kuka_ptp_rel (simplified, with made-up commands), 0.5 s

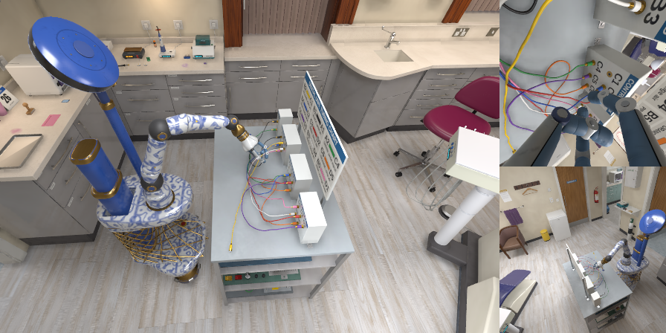R joints -9 15 10 92 -48 49 71, 638 49 1051, 63 -34 -70, 62 -33 71, 26, tips 0 29 102, 15 8 146, -15 9 146. Torso joints 411. Base. Camera 496 -793 1968, 6 65 -75, 100 -7 2

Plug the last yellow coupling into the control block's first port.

PTP_REL {A1 3.54, A2 -2.49, A3 -6.50, A4 3.95, A5 -0.95, A6 4.76, A7 9.00}
GRIP(26.4)
